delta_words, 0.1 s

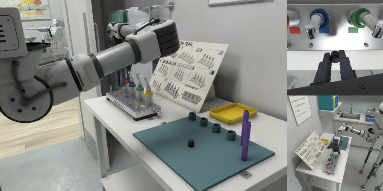R -111 262 965, 0 100 -1, 67 0 -74, 17. Base. Camera 370, -1 32 95, 100 5 0

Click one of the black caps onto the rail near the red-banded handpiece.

R left 26 down 15 away 40 ccw 2 close 7 B500500500
